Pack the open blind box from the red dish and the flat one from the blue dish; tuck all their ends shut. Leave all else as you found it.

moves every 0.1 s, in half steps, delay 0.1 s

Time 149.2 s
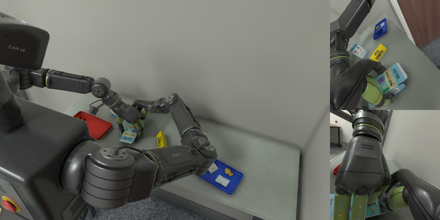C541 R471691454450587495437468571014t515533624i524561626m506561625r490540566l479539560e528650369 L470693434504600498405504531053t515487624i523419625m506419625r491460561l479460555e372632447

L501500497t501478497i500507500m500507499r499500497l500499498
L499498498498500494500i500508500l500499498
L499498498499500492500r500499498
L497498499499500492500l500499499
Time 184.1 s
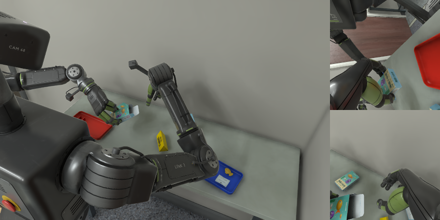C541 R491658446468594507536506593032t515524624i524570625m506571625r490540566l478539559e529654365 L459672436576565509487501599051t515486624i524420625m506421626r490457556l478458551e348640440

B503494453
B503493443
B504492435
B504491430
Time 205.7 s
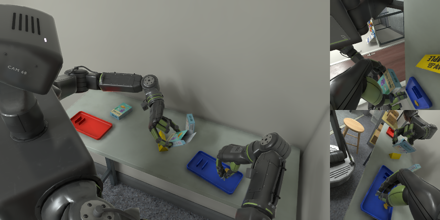C541 R555684379498600501420497561000t517539625i524553626m507551627r490543556l478542551e542646302 L512669404575544451555500584051t515486624i524420625m506420625r490457556l478458551e418645459

R494458502
R488432507500498500500
R477416513499496498500
R468410518499496496500
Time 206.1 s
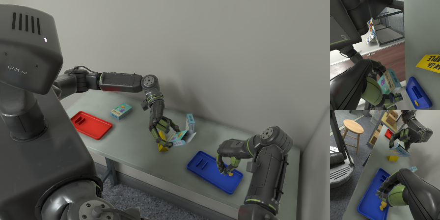C541 R553675380498600501420497560000t517539625i525553626m507551627r490543556l478542551e543642303 L512669404575544451555500584051t515486624i524420625m506420625r490457556l478458551e417645459

R459416521497496497500
R452422526497496499500t499515495
R448426532497496499500
R442432534497496497500
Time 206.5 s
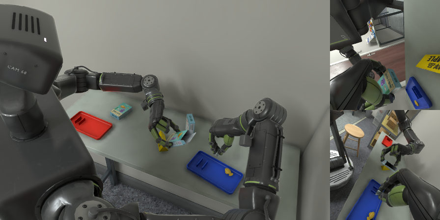C541 R545657385500600500418500558000t517539625i525554626m507551627r490543556l478542551e545635308 L512669404575544451555500584051t515486624i524420625m506420625r490457556l478458551e417645459

R434440536499496496500
R430454540499494498500e494474547
R430470540499494498500e491478546
R448494527499498498500
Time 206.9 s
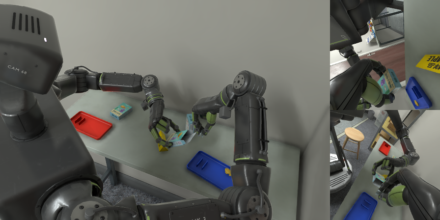C541 R531644393502600498416503554000t517539625i525554626m507551627r490543556l478542551e544629318 L512669404575544451555500584051t515486624i524420625m506420625r490457556l478458551e418646459

R473512514
R492512503
hold
R499500496
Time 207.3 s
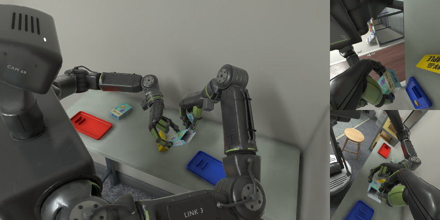C541 R524645398503600497416504554000t517539625i525554626m507551627r490543556l478542551e543629322 L512669404575544451555500584051t515486624i524420625m506420625r490457556l478458551e418645459

hold
hold
R501508497506500511500
R503520497513498519500
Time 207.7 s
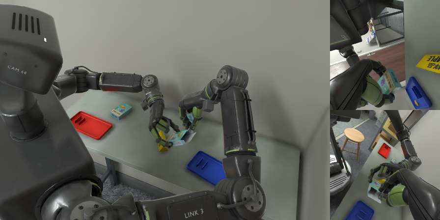C541 R524645397503600498416504554000t517539625i525554626m507551627r490543556l478542551e543629322 L512669404575544451555500584051t515486624i524420625m506420625r490457556l478458551e418645459

R502526495516498522500
R502526495516500522500
R501524496515498524500
R501524497515498524500
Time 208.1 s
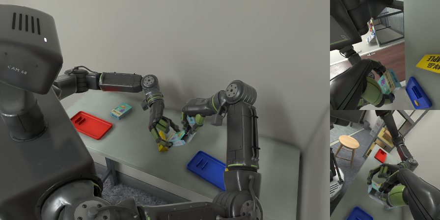C541 R524651398488599508416485552000t517539625i525554626m507551627r490543556l478542551e542638318 L512669404575544451555500584051t515486624i524420625m506420625r490457556l478458551e418645459

R499526498514500522500
R499526498514500521500
Rt499508497i498499499m499497497r500499502l500499501
R499500498499500498500t498496499i499508500m499509499r500499503l501498505
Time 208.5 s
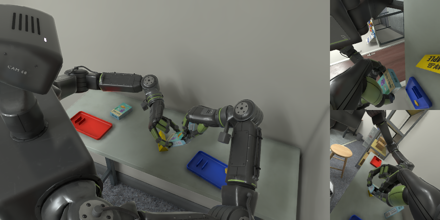C541 R524656398471594519420465549000t517539625i525554626m507551627r490543556l478542551e539647314 L512669404575544451555500584051t515486624i524420625m506420625r490457556l478458551e418645459

R497494499t498487499i500514500m499517499r500498508l501497506
R496496499t498484500i500513500m500517499r500498507l501499505
R494496500t499488500
R494496500t500495500m500503500r500499503l500500502
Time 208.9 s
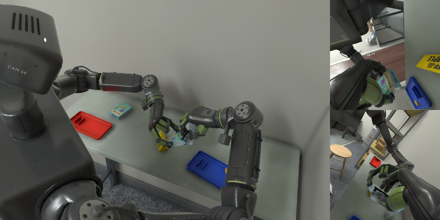C541 R524656398471594518420466549021t515530624i524566626m506565626r490541563l479539556e539647314 L512669404575544451555500584051t515486624i524420625m506420625r490457556l478458551e418645459

R496496499t500499500r500500502
R496496499m500499500l500500502
R496496499i500499500
R497494499
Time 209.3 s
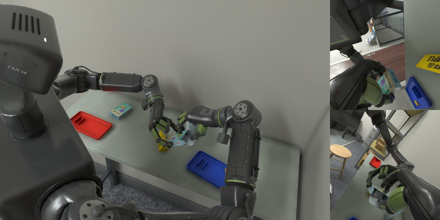C541 R523656399471594518420466549029t515525624i524569626m506569626r490540566l478539559e539647315 L512669404575544451555500584051t515486624i524420625m506420625r490457556l478458551e418645459

R502488495
R507480491
R515470488
R517464488
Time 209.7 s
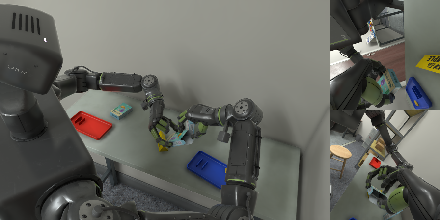C541 R523654398471594518420466549028t515525624i524568626m506568625r490540566l478539559e540645315 L512669404575544451555500584051t515486624i524420625m506420625r490457556l478458551e418645459

R511474490
R502490495
hold
hold
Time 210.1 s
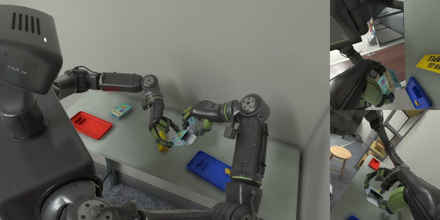C541 R526649397471594518420466549028t515525624i524568626m506568625r490540566l478539559e541643315 L512669404575544451555500584051t515486624i524420625m506420625r490457556l478458551e418645459

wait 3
R501496497t500499500i500501500m500501500 Lt501482497m500510497
R514490491t500498500i500503500m500503500
R530488483
R554500478499506498500
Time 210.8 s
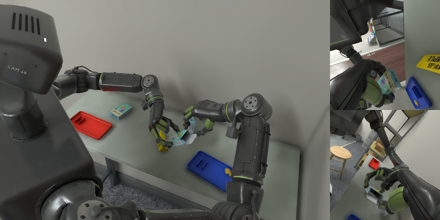C541 R528648396471594519420466549031t515524624i524570626m506570625r490540566l478539559e541642315 L512669404575544451555500584051t515486624i524420625m506420625r490457556l478458551e418645459

R570518477497512499500
R575536479497514499500
R572548482499514498500
R565556487499514498500
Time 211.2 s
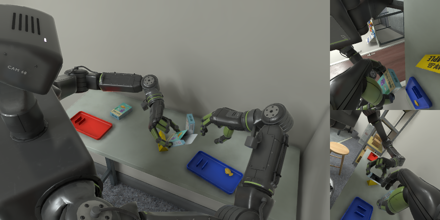C541 R543654392474594519424467556033t515523624i524571626m506571625r490540566l478539559e543641311 L512669404575544451555500584051t515486624i524420625m506420625r490457556l478458551e418645459

R560562489497516497500
R554566491497516497500
R550570492499514496500e498506501
R545574494499514496500e497508503
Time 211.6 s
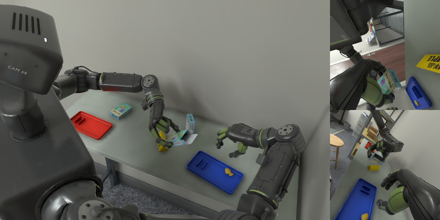C541 R557668390477595521431469565033t515523624i524571626m506571625r490540566l478539559e542643310 L512669404575544451555500584051t515486624i524420625m506420625r490457556l478458551e417645459

R538572495499514496500e494512506
R520556497499510498500e495512508
R508534499
R501516497
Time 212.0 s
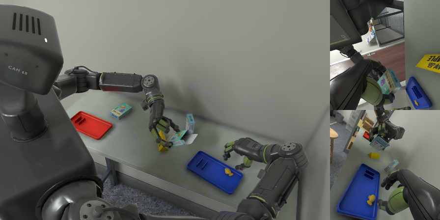C541 R564682389480596522436470571033t515523624i524571626m506571625r490540566l478539559e541645310 L512669404575544451555500584051t515486624i524420625m506420625r490457556l478458551e417645459

hold
R497498499
hold
hold
R499506498
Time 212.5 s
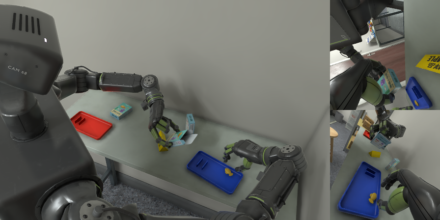C541 R564684389480596522436471571033t515523624i524571626m506571625r490540566l478539559e540646311 L512669404575544451555500584051t515486624i524420625m506420625r490457556l478458551e417645459

R499516496
R499522496
R499520498
R499514498
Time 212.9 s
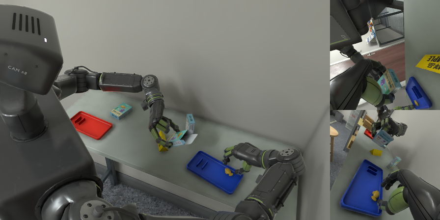C541 R564688389480596522436471571033t515523624i524571626m506571625r490540566l478539559e540647311 L512669404575544451555500584051t515486624i524420625m506420625r490457556l478458551e417646459

R497508499
R492502503
R487500505
R486498507
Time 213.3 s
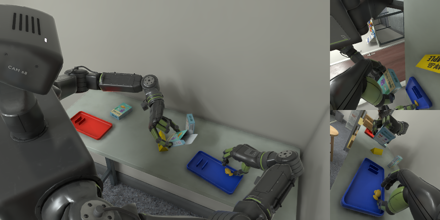C541 R563690390480596522436471571033t515523624i524571626m506571625r490540566l478539559e539648312 L512669404575544451555500584051t515486624i524420625m506420625r490457556l478458551e417646459

R486498507
R484498502
R481496494
R482496492
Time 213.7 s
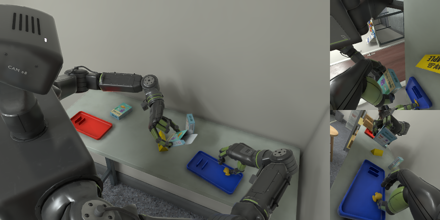C541 R560690391480596522436471571033t515523624i524571626m506571625r490540566l478539559e539649311 L512669404575544451555500584051t515486624i524420625m506420625r490457556l478458551e417646459

R483498493
R483498495
R484498497
R484498497
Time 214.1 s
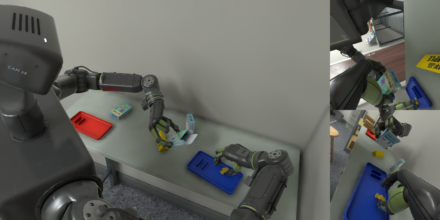C541 R557690390480596522436471571033t515523624i524571626m506571625r490540566l478539559e538652307 L512669404575544451555500584051t515486624i524420625m506420625r490457556l478458551e417646459

R485498499
R491496499
R497492497
R501484496
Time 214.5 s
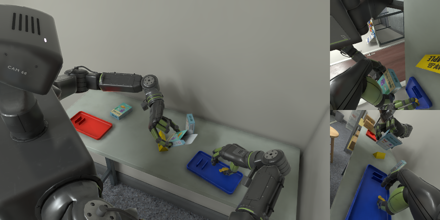C541 R554690390480596522436471571033t515523624i524571626m506571625r490540566l478539559e537653306 L512669404575544451555500584051t515486624i524420625m506420625r490457556l478458551e418646459

R502474495
R504462494
R502458495
R501472497
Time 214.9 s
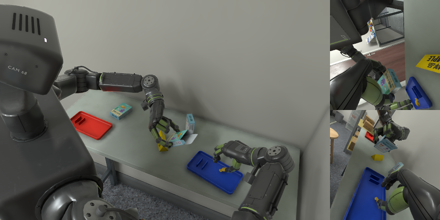C541 R555683389480596522436471571033t515523624i524571626m506571625r490540566l478539559e539652305 L512669404575544451555500584051t515486624i524420625m506420625r490457556l478458551e418646459

hold
hold
R497498499
hold
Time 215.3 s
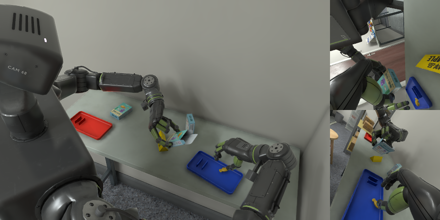C541 R556681389480596522436471571033t515523624i524571626m506571625r490540566l478539559e539650305 L512669404575544451555500584051t515486624i524420625m506420625r490457556l478458551e418646459

hold
hold
hold
hold
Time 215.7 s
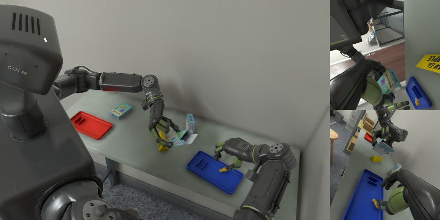C541 R555681389480596522436471571033t515523624i524571626m506571625r490540566l478539559e539650305 L512669404575544451555500584051t515486624i524420625m506420625r490457556l478458551e418646459

hold
hold
hold
hold
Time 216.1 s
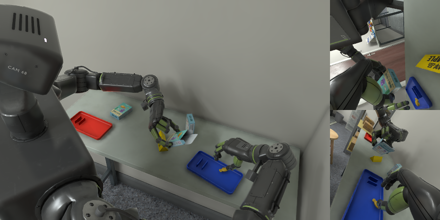C541 R555681389480596522436471571033t515523624i524571626m506571625r490540566l478539559e539650305 L512669404575544451555500584051t515486624i524420625m506420625r490457556l478458551e418646459

hold
hold
hold
hold
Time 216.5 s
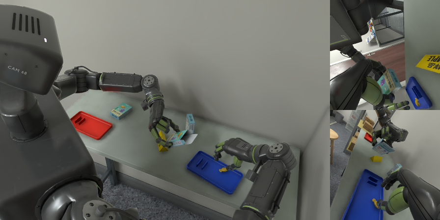C541 R555681389480596522436471571033t515523624i524571626m506571625r490540566l478539559e539650305 L512669404575544451555500584051t515486624i524420625m506420625r490457556l478458551e418646459

hold
hold
Rt500499500i500502500m500499500
Rt500492502i499510502m499492496
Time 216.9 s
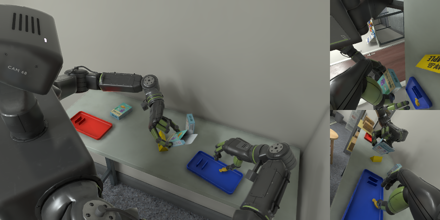C541 R555681389480596522436471571033t515523624i524571626m506571625r490540566l478539559e539650305 L512669404575544451555500584051t515486624i524420625m506420625r490457556l478458551e418646459

Rt500479501i496523501m499476477
Rt500471499i495529498m499475462
Rt500473497i494524496m502484461
Ri495513497m502495475
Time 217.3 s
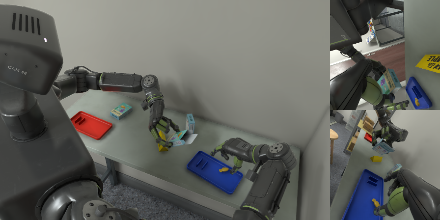C541 R555681389480596522436471571057t515499625i519597626m506546595r490540566l478539559e539650305 L512669404575544451555500584051t515486624i524420625m506420625r490457556l478458551e418646459

Rm500498489
Rm500499494
Rm500500496
hold
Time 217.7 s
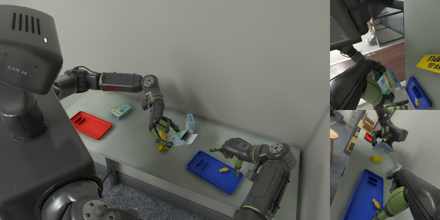C541 R555681389480596522436471571072t515488623i515606624m506543576r490540566l478539559e539650305 L512669404575544451555500584051t515486624i524420625m506420625r490457556l478458551e418646459

Rt500508502i499493502
R500502500497500499500t500512502i499489502
R500504500497500497500t501512501i500489501
R500504500497500497500t500510498i500489496
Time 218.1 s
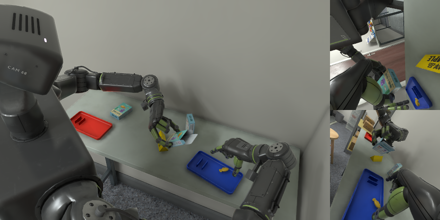C541 R556682389481596521436472571058t515497625i515597626m506543575r490540566l478539559e539650305 L512669404575544451555500584051t515486624i524420625m506420625r490457556l478458551e418646459

R500506500497500497500t500509493i500490491
R501506502496500495500t500511487i501487483
R501506502494500494500t501511484i502489486
R499506503493502492500t501511488i501490491
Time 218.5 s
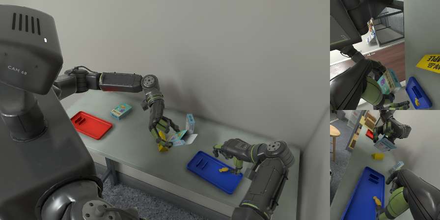C541 R556684390484597518435476572036t515511616i516580613m506543575r490540566l478539559e539650306 L512669404575544451555500584051t515486624i524420625m506420625r490457556l478458551e418646459

R498508501493502492500t500507495i499501500 Lt502483498i499507500m500509499
R500508500491502493500t500509497i501494498m500500498r500500498l501500499
R501508502490502491500t501505499i501496499m500500499r501500500l501500500
R501508502491500493500t501508497i502489495m500500498r500500499l501500499
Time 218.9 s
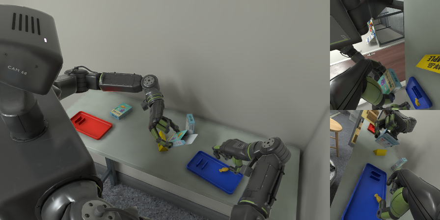C541 R556686390490599511435485574022t516521607i517574608m506544574r490540565l479539559e540649307 L512669404575544451555500584051t516486624i523419626m506420626r490457556l478458551e418646459

R501508502491500493500t500496500i500499500m499500500l500500501
R499508503493502492500t500500499i500496500m500500501
R499508503493502492500t499495501i499503502r500500501e504492505
R500508500493500492500t500501500i500498500
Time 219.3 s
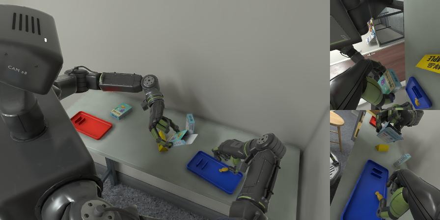C541 R557688391495600505435493576018t517522606i517568607m506543574r490540565l479539559e540648308 L512669404575544451555500584051t516486624i523419626m506420626r490457556l478458551e418646459

R500506500494500494500t500500501i499503501 Lt500483497
R498504501
R498502501497502497500
R500502500i500501500
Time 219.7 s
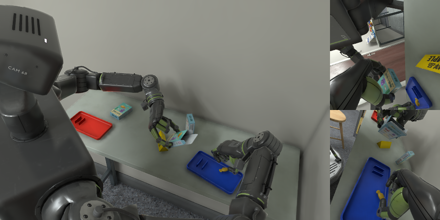C541 R557690391499600501435499576020t516522606i517571608m506543574r490540566l479539560e540647310 L512669404575544451555500584051t516486624i523419626m506420626r490457556l478458551e418646459

R499502498499500498500
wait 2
R499498498
hold
R499500498
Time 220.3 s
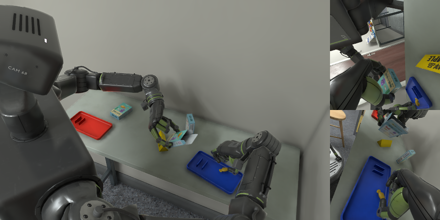C541 R557691391500600500435500576020t516522607i517571608m506543574r490540566l479539560e540647310 L512669404575544451555500584051t516486624i523419626m506420626r490457556l478458551e417646459

R503508497499500498500
R504518494
R501522496 Lt499483497i500508499m500510497
R499522498
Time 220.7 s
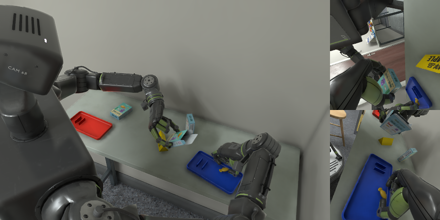C541 R558694390501600499435501576020t516522607i517571608m506543574r490540566l479539560e540648310 L512669404575544451555500584051t516486624i523419626m506420626r490457556l478458551e417646459

R499518498
R499510498
hold
hold
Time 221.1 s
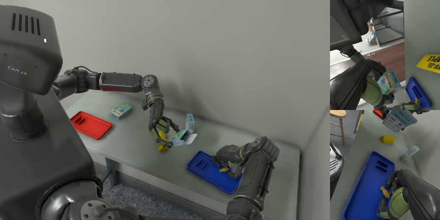C541 R558697391501600500435501576020t516522607i517570607m506543574r490540566l479539560e539649310 L512669404575544451555500584051t514486624i524420626m507421625r490457556l478458551e417646459

Rt501505500i500496501
hold
hold
Rt500503500i500496501 Lt502483497i499506499m499509498
Ri500496501
